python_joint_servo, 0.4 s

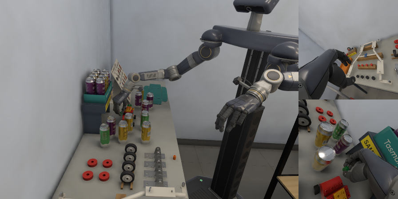R joints 69 50 -72 66 61 -53 -23, 553 -423 931, -1 0 -100, 99 17 -1, 8, tips 15 36 125, 24 60 126, 7 57 125, -10 42 57, -22 41 52. L joints 81 99 -93 126 42 -48 70, 492 269 1193, 37 0 -93, -93 0 -37, 41, tips 15 -19 124, 24 -75 126, 7 -75 126, -10 -40 66, -21 -39 60. Torso joints 715. Base. Camera 1070 632 1568, -52 -75 -42, -84 54 6
right.servo_j([1.204, 0.879, -1.262, 1.156, 1.059, -0.927, -0.396])
right.gripper.move(0.008)
right.move_thumb(0.015, 0.036, 0.125)
right.move_index(0.024, 0.060, 0.126)
right.move_middle(0.007, 0.057, 0.125)
right.move_ring(-0.010, 0.042, 0.057)
right.move_little(-0.022, 0.041, 0.052)
left.servo_j([1.406, 1.728, -1.616, 2.191, 0.727, -0.834, 1.216])
left.gripper.move(0.041)
left.move_thumb(0.015, -0.019, 0.124)
left.move_index(0.024, -0.075, 0.126)
left.move_middle(0.007, -0.075, 0.126)
left.move_ring(-0.010, -0.040, 0.066)
left.move_little(-0.021, -0.039, 0.060)
torso.move(0.715)
base.move(0.000, 0.000, 0.000)

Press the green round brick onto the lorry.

right.servo_j([1.339, 0.986, -1.173, 1.051, 1.438, -1.255, -1.089])
right.gripper.move(0.000)
right.move_thumb(0.017, 0.046, 0.121)
right.move_index(0.023, 0.053, 0.124)
right.move_middle(0.006, 0.054, 0.124)
right.move_ring(-0.010, 0.043, 0.056)
right.move_little(-0.022, 0.041, 0.051)
left.servo_j([1.404, 1.728, -1.617, 2.189, 0.726, -0.835, 1.216])
left.gripper.move(0.042)
left.move_thumb(0.015, -0.018, 0.124)
left.move_middle(0.006, -0.075, 0.126)
left.move_little(-0.021, -0.039, 0.059)
